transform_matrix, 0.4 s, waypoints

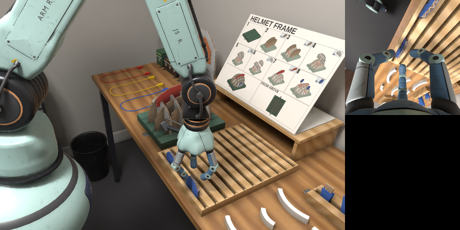R 336 -133 67, 0 1 -100, 100 1 0, 38, tips 0 -27 146, 24 14 146, -23 14 147. Base. Camera 34 -594 587, 39 75 -53, 88 -47 -1
matrix: -0.013 1.000 -0.002 0.336 1.000 0.013 0.007 -0.133 0.007 -0.001 -1.000 0.067; gripper: 0.038; thumb: 0.000 -0.027 0.146; index: 0.024 0.014 0.146; middle: -0.023 0.014 0.147
base: 0.000 0.000 0.000

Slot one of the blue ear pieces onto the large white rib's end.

matrix: -0.012 1.000 0.001 0.336 1.000 0.012 0.004 -0.133 0.004 0.001 -1.000 0.064; gripper: 0.033; thumb: 0.000 -0.023 0.146; index: 0.020 0.012 0.146; middle: -0.018 0.011 0.147
